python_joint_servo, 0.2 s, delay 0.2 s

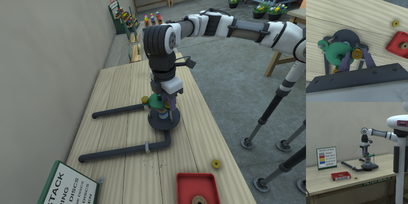R joints 26 100 -77 93 101 -102 -149, 729 191 178, 0 0 -100, -63 78 0, 37. Torso joints 568. Base. Camera 673 526 534, 23 -68 -70, -97 -14 -19
arm.servo_j([0.457, 1.742, -1.341, 1.625, 1.756, -1.782, -2.609])
arm.gripper.move(0.037)
torso.move(0.568)
base.move(0.000, 0.000, 0.000)

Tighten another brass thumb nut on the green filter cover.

arm.gripper.move(0.000)
